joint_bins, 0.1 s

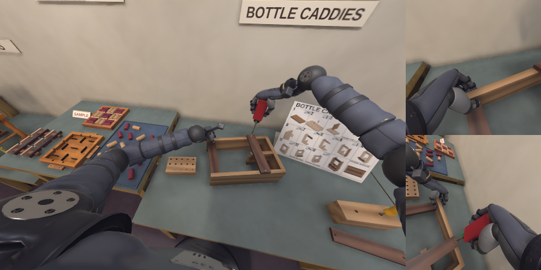R joints 85 21 -76 59 98 -64 -26, 669 -43 274, -2 5 -100, 48 88 4, 34, tips -1 21 122, 22 67 125, 5 73 125, -12 77 122, -27 68 109. L joints 41 37 -57 99 20 -64 89, 603 134 87, 18 -39 -90, -92 -40 -1, 14, tips 15 -30 124, 21 -59 125, 3 -60 125, -12 -60 121, -28 -60 109. Torso joints 740. Base. Head 20 47. Camera 120 27 652, 64 23 -73, 34 -94 0

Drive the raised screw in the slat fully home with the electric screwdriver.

128 128 128 128 128 128 128 49 128 128 128 128 128 128 128 128 128 128 128 128 128 128 128 128 128 128 128 128 128 128 0 128 128 128 128 128 128 128 128 128 128 128 128 128 128 128 128 128 128 128 128 128
